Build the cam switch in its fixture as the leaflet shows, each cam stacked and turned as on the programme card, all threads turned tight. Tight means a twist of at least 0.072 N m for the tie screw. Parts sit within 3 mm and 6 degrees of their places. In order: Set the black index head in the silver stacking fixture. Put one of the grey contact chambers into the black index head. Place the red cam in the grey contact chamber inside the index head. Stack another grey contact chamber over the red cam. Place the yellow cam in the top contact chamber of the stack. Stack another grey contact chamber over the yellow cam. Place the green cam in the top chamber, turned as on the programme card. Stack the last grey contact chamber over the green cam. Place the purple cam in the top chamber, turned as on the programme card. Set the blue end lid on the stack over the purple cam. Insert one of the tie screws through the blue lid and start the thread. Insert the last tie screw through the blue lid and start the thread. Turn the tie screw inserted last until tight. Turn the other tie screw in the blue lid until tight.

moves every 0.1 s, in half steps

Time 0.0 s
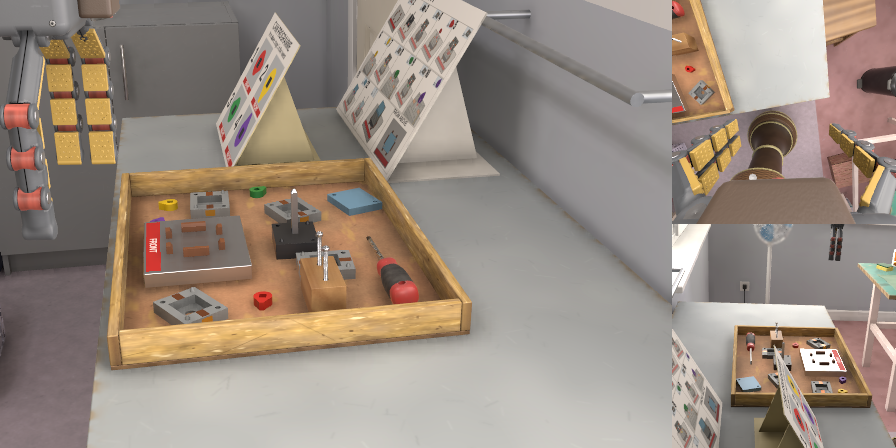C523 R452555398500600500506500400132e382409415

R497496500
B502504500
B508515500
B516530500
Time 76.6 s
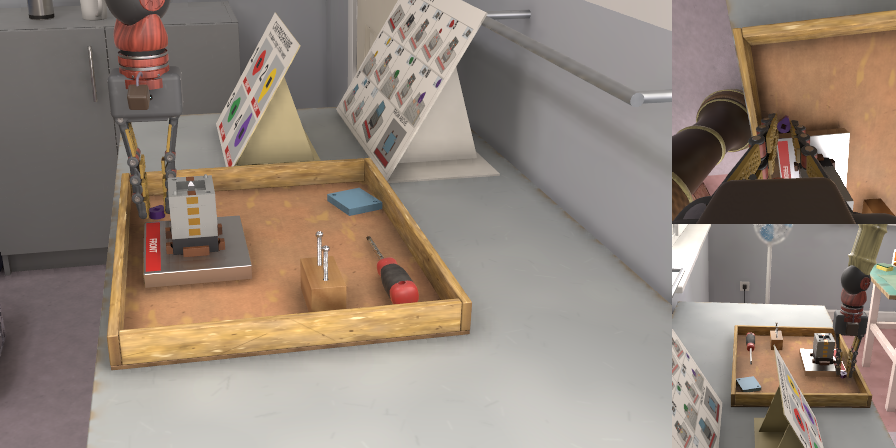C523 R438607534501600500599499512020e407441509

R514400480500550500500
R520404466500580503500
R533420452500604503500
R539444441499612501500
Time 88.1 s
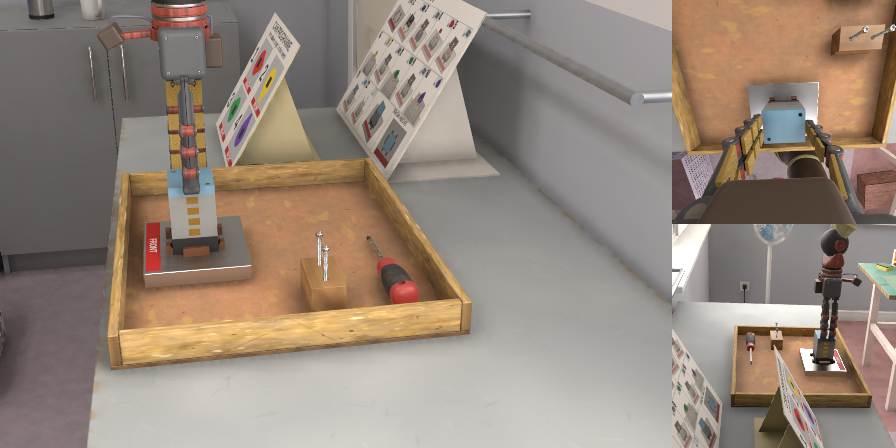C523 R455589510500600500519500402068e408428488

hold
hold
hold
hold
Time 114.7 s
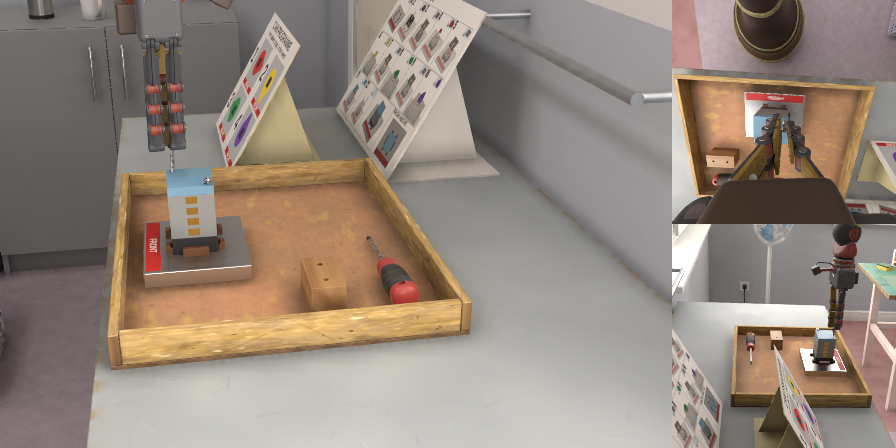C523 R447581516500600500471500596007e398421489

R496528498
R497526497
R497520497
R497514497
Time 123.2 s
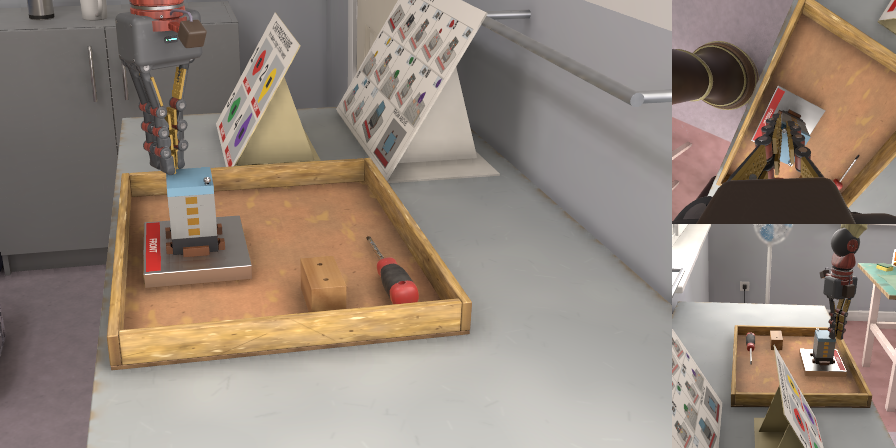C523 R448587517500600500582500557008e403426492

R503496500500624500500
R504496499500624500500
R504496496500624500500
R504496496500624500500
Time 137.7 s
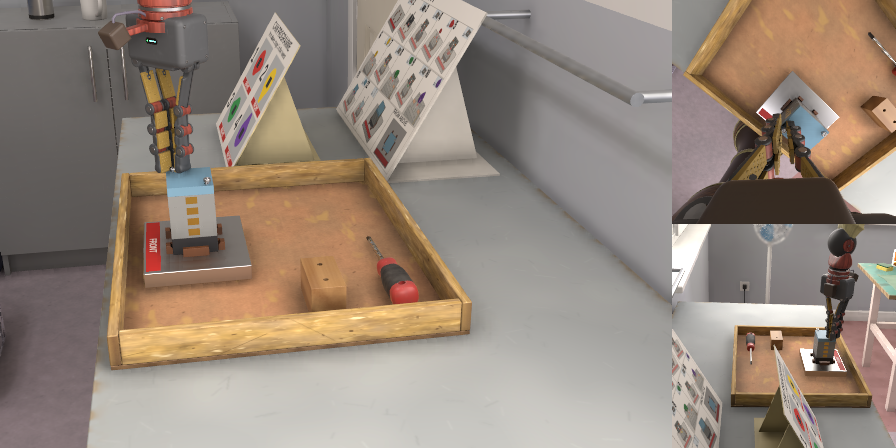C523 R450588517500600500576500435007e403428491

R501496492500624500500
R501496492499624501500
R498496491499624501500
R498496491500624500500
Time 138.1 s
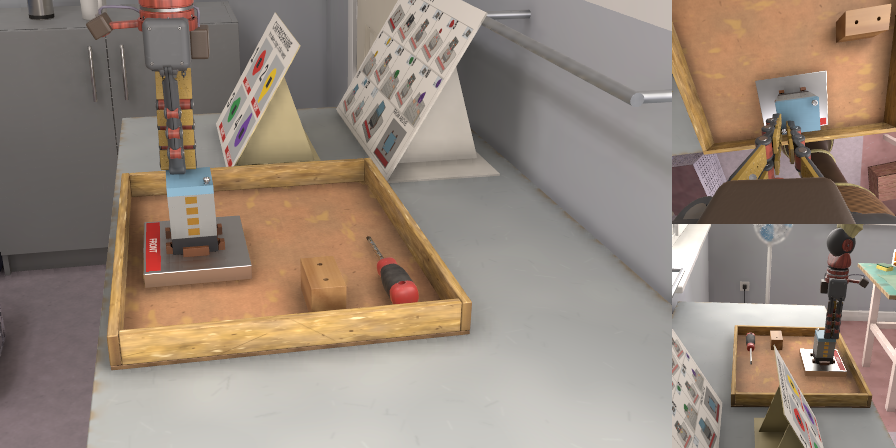C523 R450588516500600500499500400007e404428490

R495496491500626500500
R495496491500626500500
R493496493499624501500
R492496494499624501500
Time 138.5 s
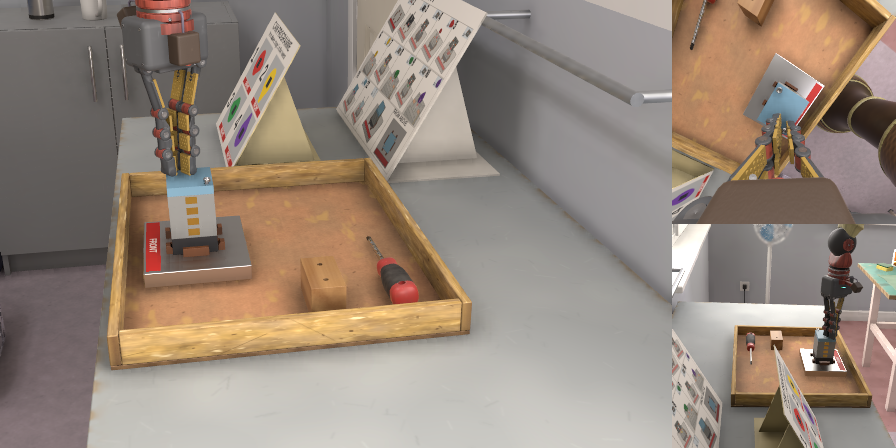C523 R450588514500600500422500437007e403427490

R492496497500624500500
R490496498500624500500
R490496498500624500500
R492496499500624500500
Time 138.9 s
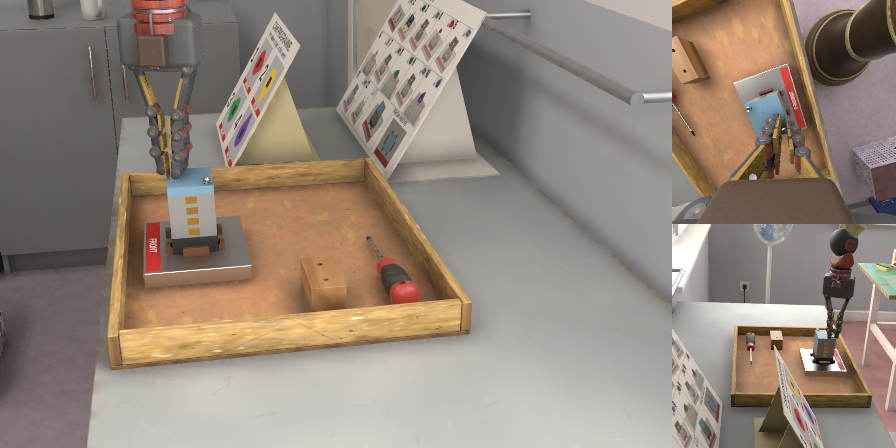C523 R448588514500600500402500520007e403427490

R493496501500624500500
R493496501500616500500
R496496501500576500500
R497496500500532500500
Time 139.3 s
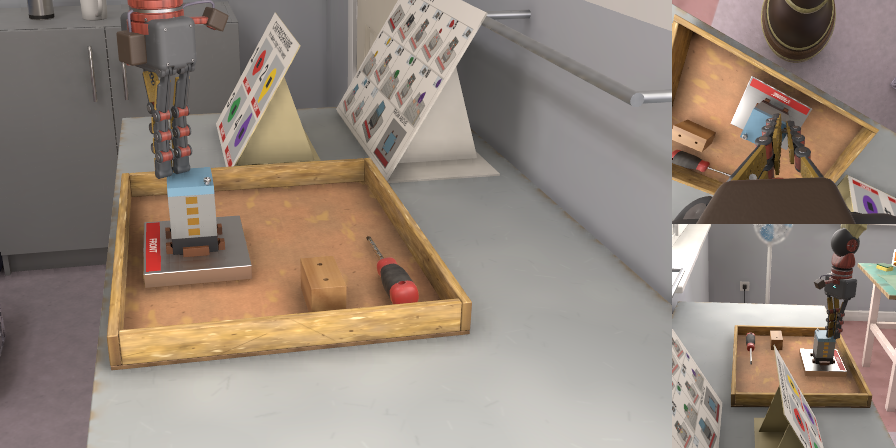C523 R447588515500600500435500576007e402427490

hold
hold
R497496497500496500510
R497496497500492500508
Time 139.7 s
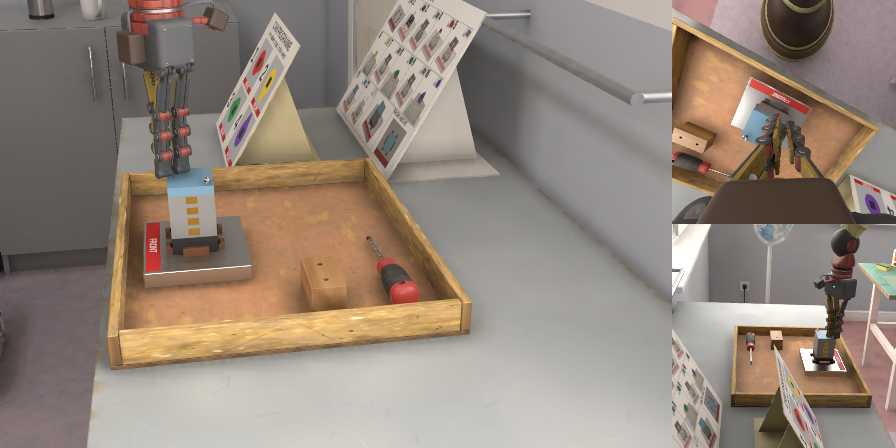C523 R447588515500600500434500575007e402427490

R497494497500480500500
R499494496500462500500
R502494496500426500500
R504494496500396500500
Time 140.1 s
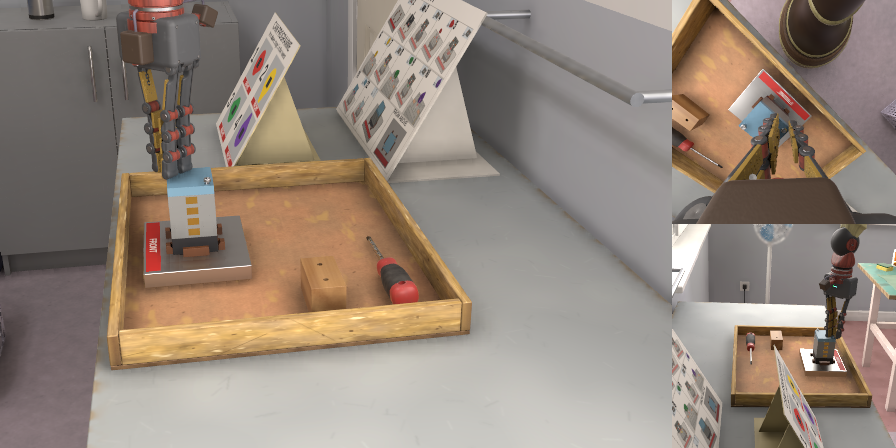C523 R448587514500600500411500546015e402427490

R504494496500380500500
R504496496500376500500
R504496499501374501500
R506496500501376501500
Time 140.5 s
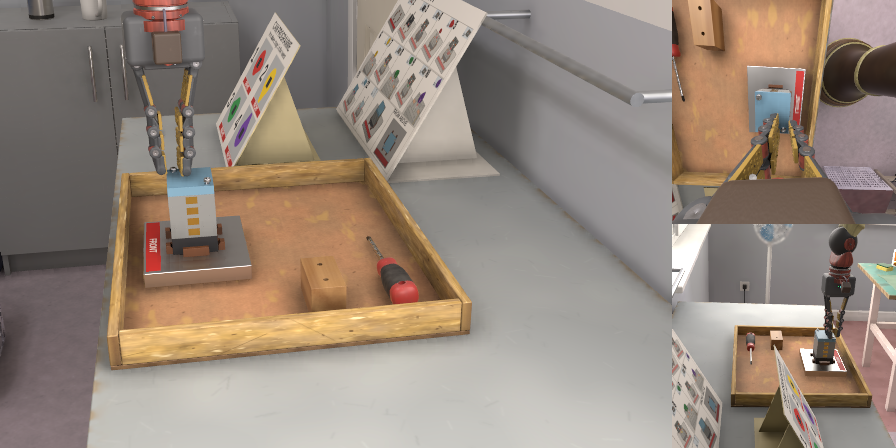C523 R449587514500600500408500461015e403427490

R504496502501376499500
R503498503501376499500
R501496504500374500500
R501496504500376500500
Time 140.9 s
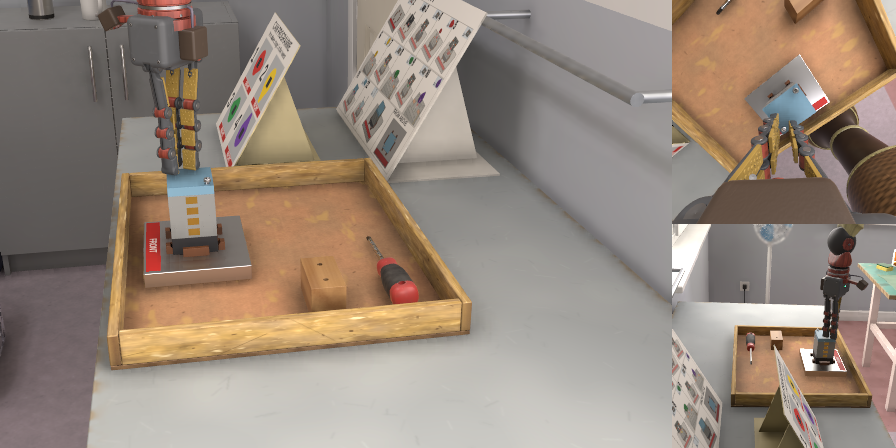C523 R450587515500600500471500404015e403427490

R500496506500376500500
R497498505500376500500
R496496504500376500500
R494496502501376499500
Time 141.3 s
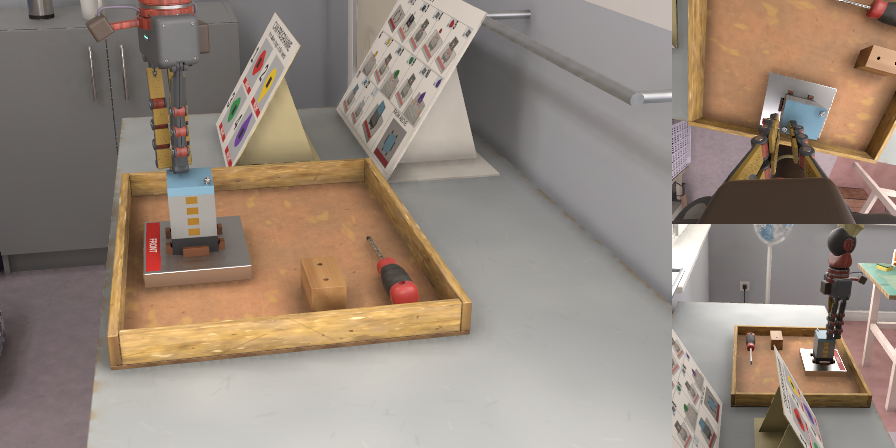C523 R450587517500600500555500416015e403427491

R494496502503376500500
R493498501500376500500
R492498499500376500500
R492496499500374500500
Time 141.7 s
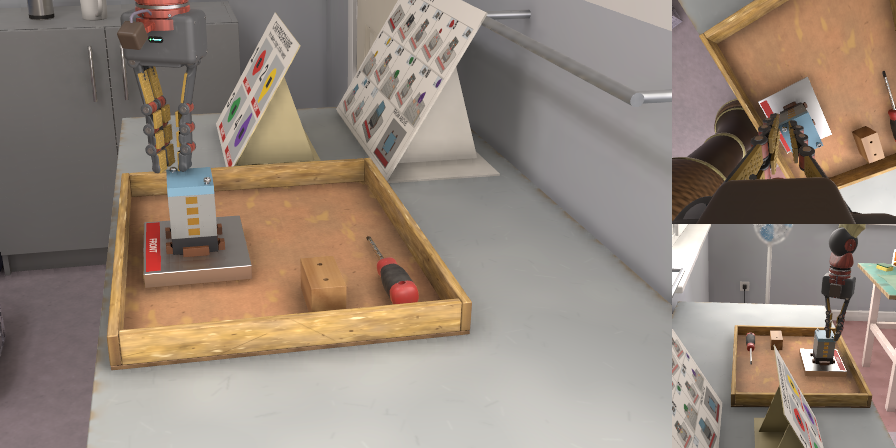C523 R449587517500600500599500488015e403427491

R492496497500374500500
R492496497500376500500
R490498495500376500500
R493496495501376499500
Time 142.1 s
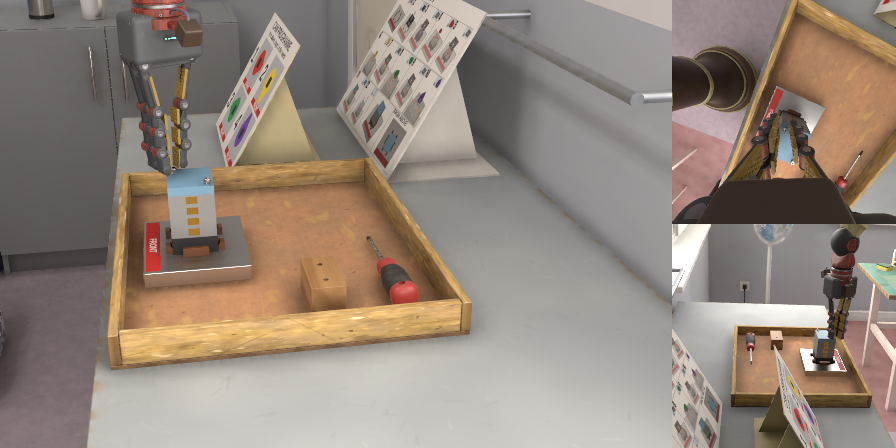C523 R447587517500600500572500569015e402427491

R493496493501376499500
R495496491500376500500
R496498490500376500500
R499500493500384500500
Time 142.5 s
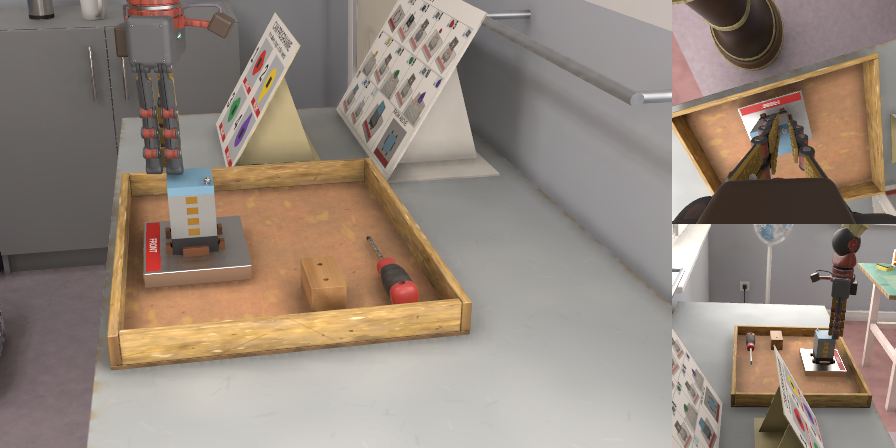C523 R447587516500600500493500600015e402427490

R499500493500424500500
R499498496500468500500
hold
hold
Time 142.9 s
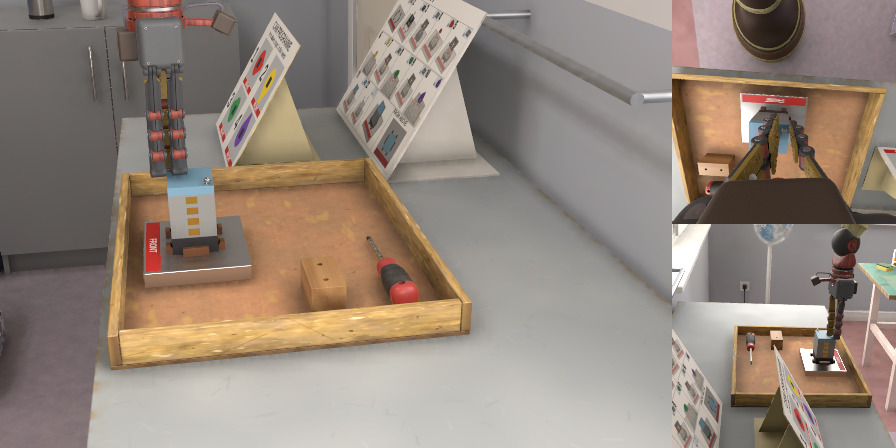C523 R447587515500600500470500595015e402427490

R499496499500504500485
R499498499500510500500
R497498500500522500500
R497498500500538500500
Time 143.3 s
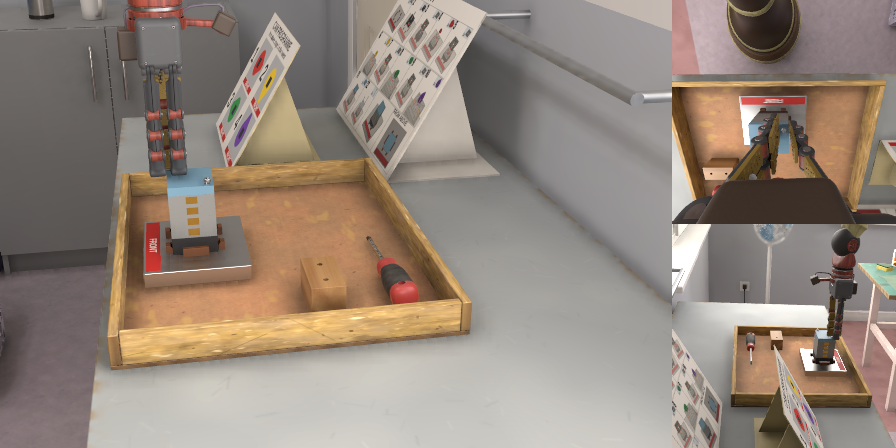C523 R447587515500600500480500598015e402427490

R497496503500572500500
R498496504500604500500
R500496503500620500500
R501496504500624500500
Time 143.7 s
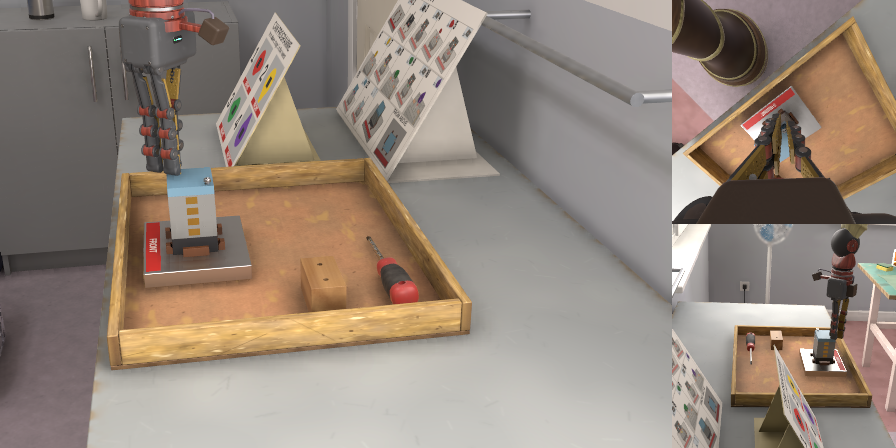C523 R447588517500600500550500587008e402427491

R503496503500624500500
R504496502500624500500
R503496500500624500500
R504496499499626499500
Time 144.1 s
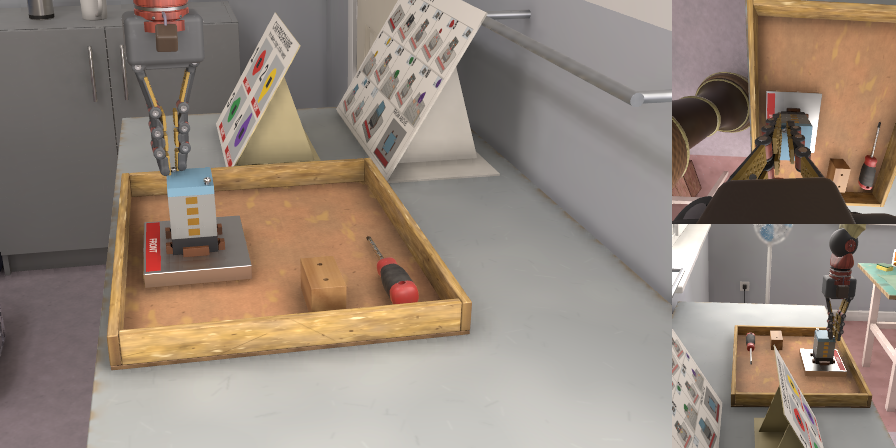C523 R448588517500600500599500517008e403427491

R504496496499626499500
R504496496500624500500
R503496495500624500500
R502496493500624500500
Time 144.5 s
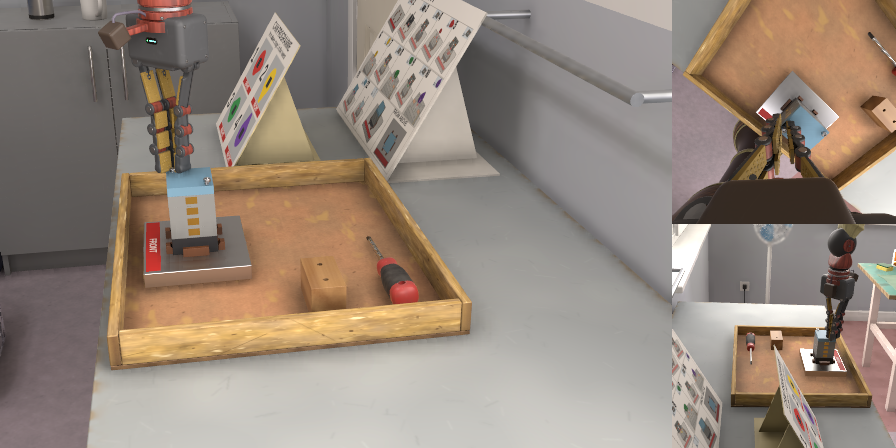C523 R450588517500600500576500435008e403428491

R501496492500624500500
R501496492500624500500
R498496491499626501500
R498496491499626501500
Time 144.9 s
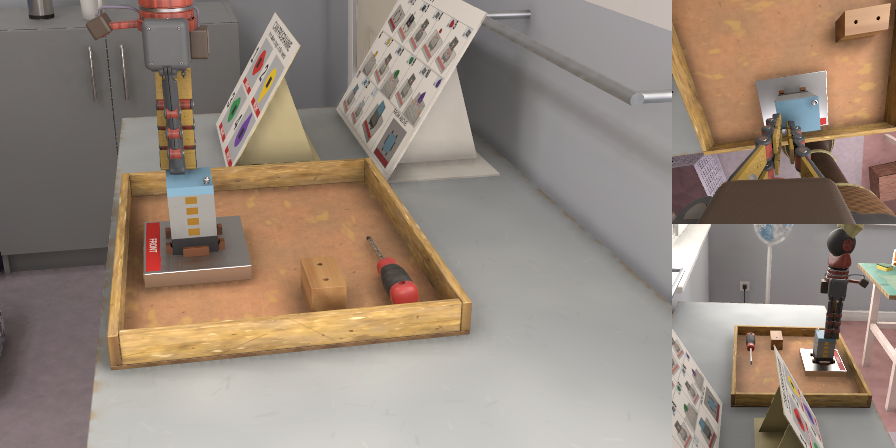C523 R450588516500600500498500400008e403428490

R496496493500624500500
R493496493500624500500
R492496494500624500500
R492496494500624500500
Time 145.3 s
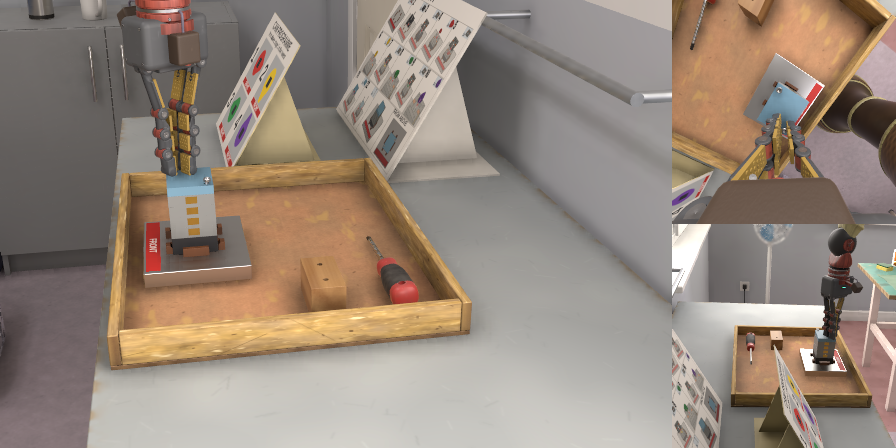C523 R450588514501600500422501437008e403427490

R490496495500624500500
R492496497500624500500
R490496498500624500500
R492496499501624501500
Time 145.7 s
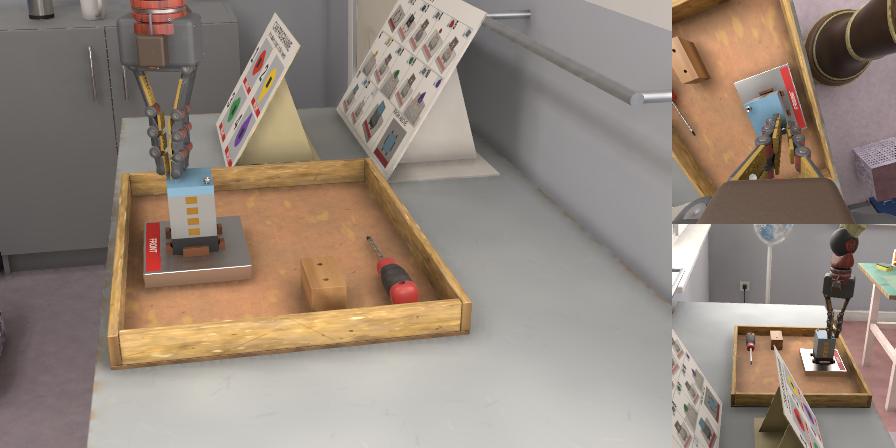C523 R448588514501600500402501520008e403427490

R493496501500624500500
R493496501500618500500
R494496500500576500500
R496496498501532501500
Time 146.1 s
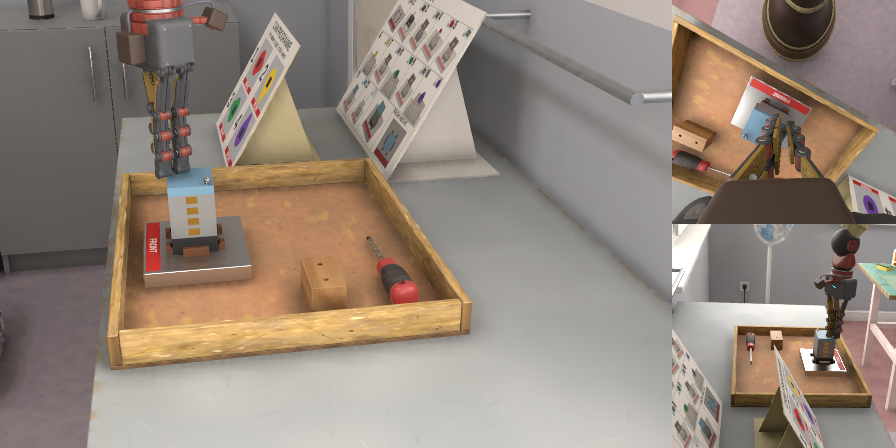C523 R447588515500600500435500576008e402427490

hold
R497496497500500500500
hold
hold
R499496499500498500510
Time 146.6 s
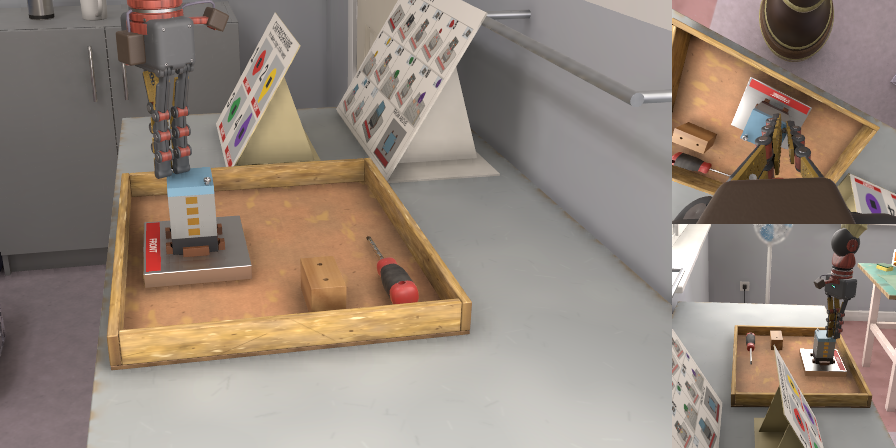C523 R447588515500600500435500576008e402427490

R499496499500492500508
R500494497500478500500
R499494496500460500500
R502492496500428500500
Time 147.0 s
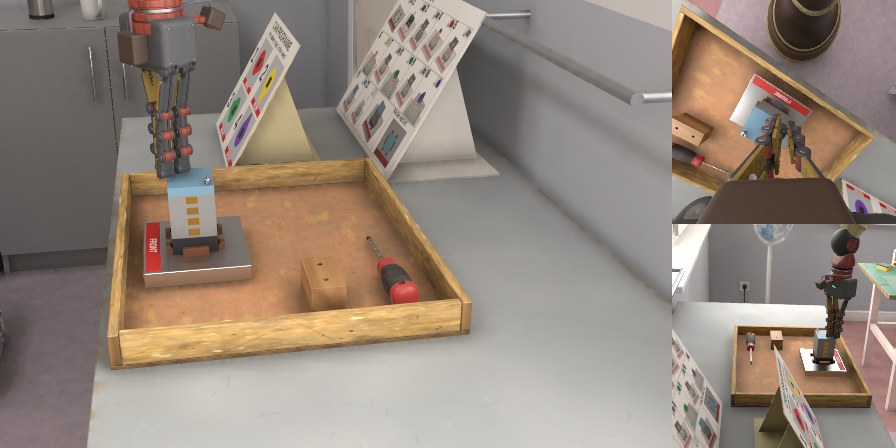C523 R447587515500600500425500566010e402427490

R503492495500398500500
R504494496500382500500
R503496497500378500500
R504498499500378500500
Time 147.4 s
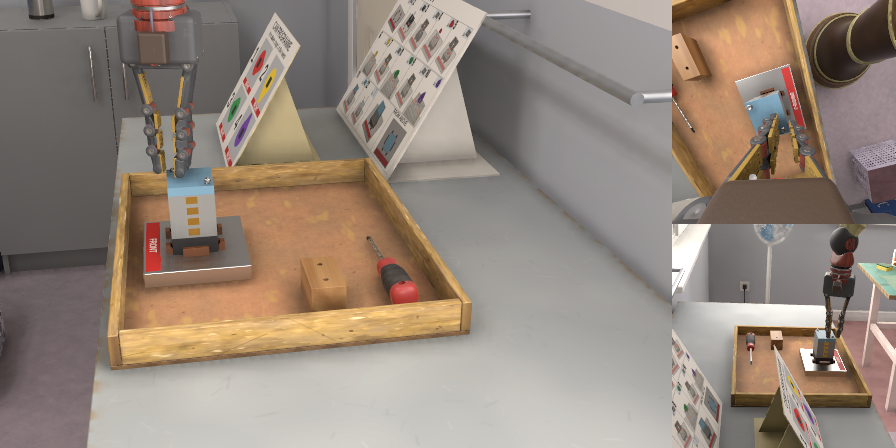C523 R448587514500600500400500495016e402427490

R506496500500378500500
R504496502501378501500
R503496503501376501500
R503498503500378500500
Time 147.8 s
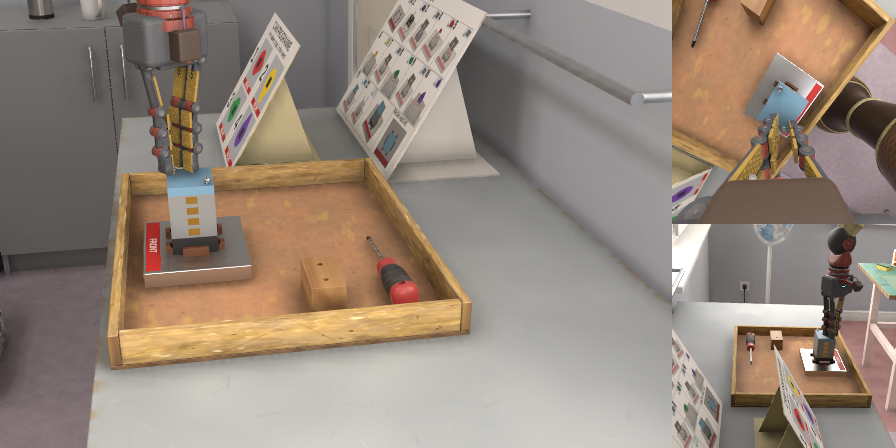C523 R450587515500600500439500421016e403427490

R501498504501378499500
R498496504501378499500
R496496504500376500500
R496496504500376500500
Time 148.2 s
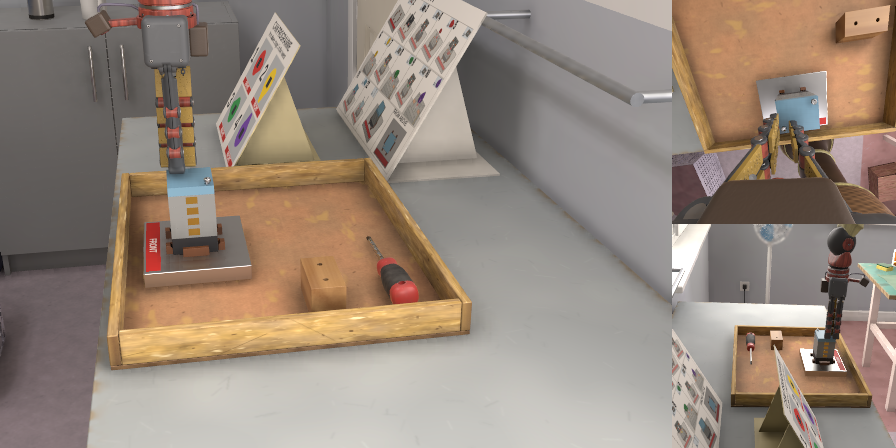C523 R450587516500600500521500402016e403427490

R496498504500378500500
R496496504500378500500
R493496501500378500500
R493496501501378499500
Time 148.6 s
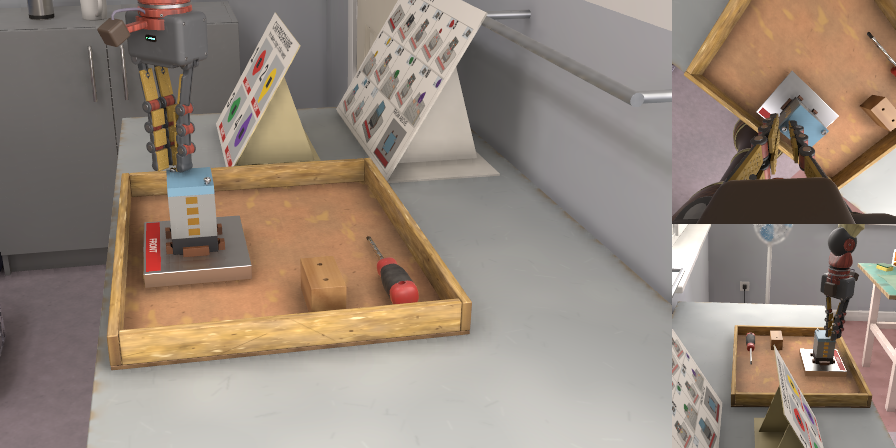C523 R449587517500600500588500453016e403427491

R492498499501378499500
R492496497500378500500
R490496495500378500500
R492496497500378500500
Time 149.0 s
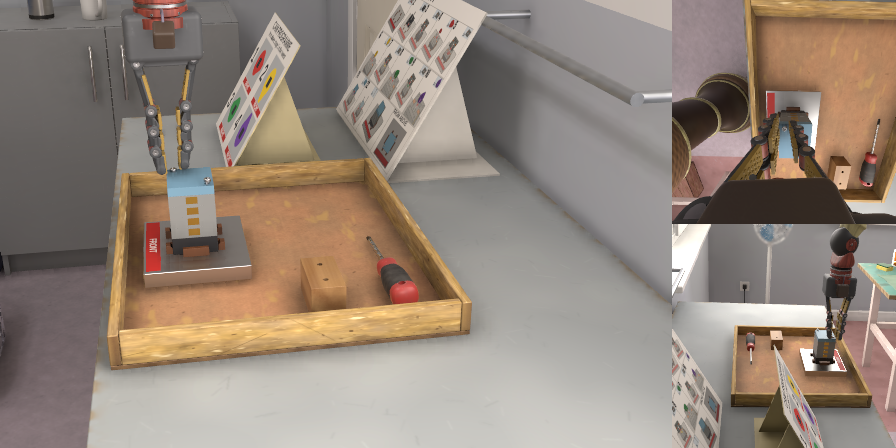C523 R448587517500600500593500536016e402427491

R492498494500378500500
R493496493500376500500
R495496491500376500500
R496496493500378500500
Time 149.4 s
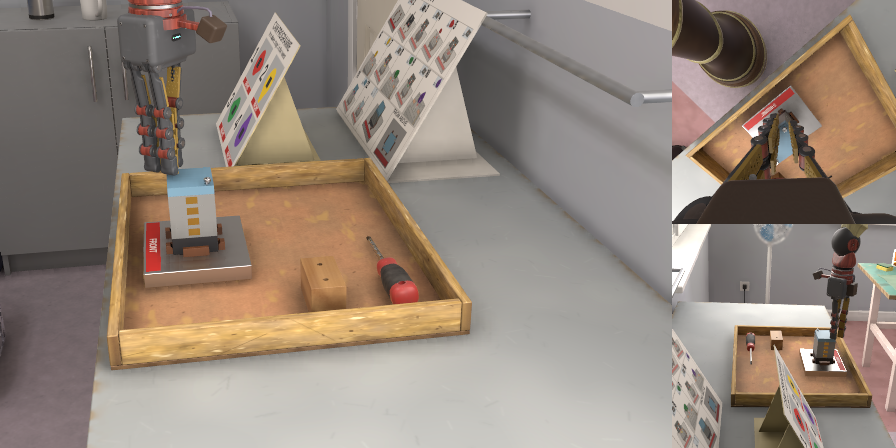C523 R447587516500600500533500594016e401427491

R498498491500386500500
R498500494500426500500
R499502496500470500500
R499502499
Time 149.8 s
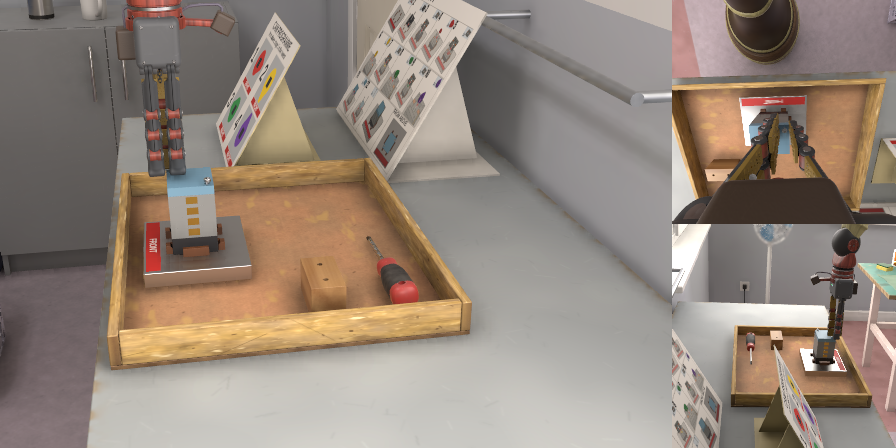C523 R447587515500600500479500598016e402427491

hold
hold
hold
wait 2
R499498499503500500484
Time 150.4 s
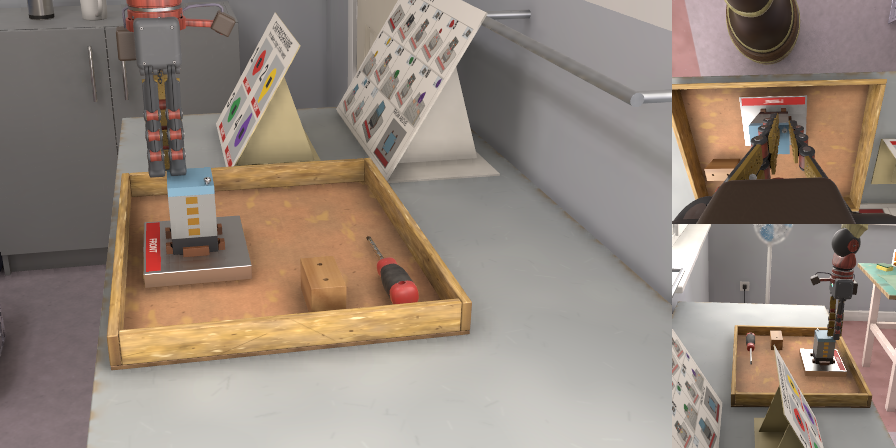C523 R447588515500600499479501598016e402427491

hold
hold
hold
hold
